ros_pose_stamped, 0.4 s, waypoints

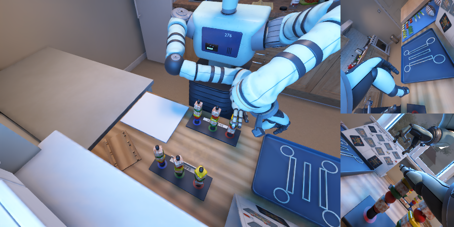R 420 196 94, 52 10 -85, 84 15 53, 27, tips 46 87 62, 24 123 78, 3 131 82. L 495 295 200, -3 -2 -100, 55 -84 0, 27, tips 13 -12 105, 13 -67 105, 5 -37 62. Base. Camera 857 199 634, -52 -38 -77, -51 86 -8
right_pose: {position: {x: 0.4202, y: 0.1962, z: 0.0939}, orientation: {x: 0.615, y: 0.740, z: 0.212, w: 0.172}}
right_gripper: {position: 0.0272}
right_thumb: {thumb_x: 0.0464, thumb_y: 0.0871, thumb_z: 0.0624}
right_index: {index_x: 0.0238, index_y: 0.1234, index_z: 0.0778}
right_middle: {middle_x: 0.0028, middle_y: 0.1305, middle_z: 0.0820}
left_pose: {position: {x: 0.4946, y: 0.2951, z: 0.2004}, orientation: {x: 0.959, y: 0.284, z: -0.020, w: 0.006}}
left_gripper: {position: 0.0272}
left_thumb: {thumb_x: 0.0132, thumb_y: -0.0119, thumb_z: 0.1047}
left_index: {index_x: 0.0126, index_y: -0.0667, index_z: 0.1054}
left_middle: {middle_x: 0.0052, middle_y: -0.0368, middle_z: 0.0621}
base: {forward: 0.0000, left: 0.0000, turn_left: 0.000}

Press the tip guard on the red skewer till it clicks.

right_pose: {position: {x: 0.4230, y: 0.1938, z: 0.1272}, orientation: {x: 0.615, y: 0.741, z: 0.206, w: 0.170}}
right_gripper: {position: 0.0236}
right_index: {index_x: 0.0205, index_y: 0.1186, index_z: 0.0836}
right_middle: {middle_x: 0.0052, middle_y: 0.1289, middle_z: 0.0837}
left_pose: {position: {x: 0.4972, y: 0.2964, z: 0.1991}, orientation: {x: 0.959, y: 0.284, z: -0.021, w: 0.006}}
left_gripper: {position: 0.0275}
left_thumb: {thumb_x: 0.0133, thumb_y: -0.0115, thumb_z: 0.1047}
left_middle: {middle_x: 0.0052, middle_y: -0.0369, middle_z: 0.0619}
base: {forward: 0.0001, left: 0.0000, turn_left: 0.000}
